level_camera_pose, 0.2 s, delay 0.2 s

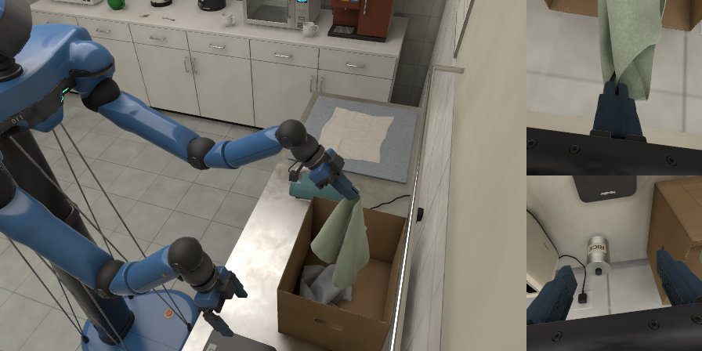R -106 912 488, 39 91 -11, 29 -1 96, 94. L 201 765 735, 69 65 -31, 41 0 91, 2. Camera 1256, -3 68 73, 100 4 0
R474728372539591489529499596094 L550691434569565469541500591002

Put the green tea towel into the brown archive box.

L547716436558577474541500591000
